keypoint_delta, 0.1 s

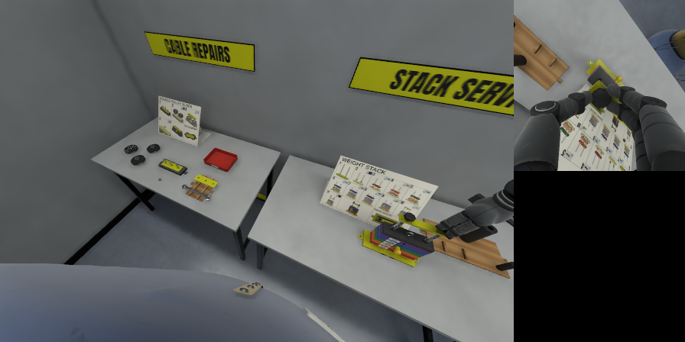R 691 599 248, 0 100 0, -96 0 -28, 22, tips 0 -22 176, 15 21 178, -15 23 178. Base. Camera 888, -1 75 66, 100 1 0

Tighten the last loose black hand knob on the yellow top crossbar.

R499500500486499486512499516t500520492i500483494m500484495 B500500500
